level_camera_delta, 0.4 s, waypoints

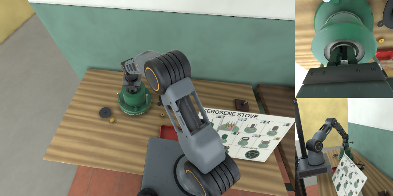R -84 666 474, 1 100 0, 100 -1 -6, 19. Base. Head 9 58. Camera 820, 0 85 52, 100 0 0

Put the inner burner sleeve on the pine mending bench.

R500428500500500500505 B500500500
